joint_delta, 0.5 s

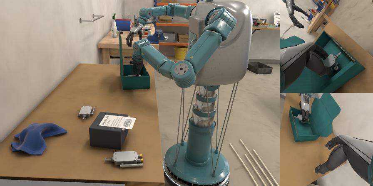R joints 103 72 -100 119 88 -49 3, 457 -251 1028, 0 0 -100, 72 70 0, 83, tips 15 -2 124, 22 96 125, 4 96 125. L joints 43 32 -47 109 63 -71 -32, 441 69 909, 14 -2 -99, -14 99 -4, 38, tips 15 -20 124, 21 -73 125, 4 -73 126. Torso joints 332. Base. Camera 415 1293 1331, 0 -92 -40, -100 -1 2

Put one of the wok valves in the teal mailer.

R500500500499501501499501t500500500i500500500m500500500 L470496486463485544462486t501492499i500505499m500503499 B500500500
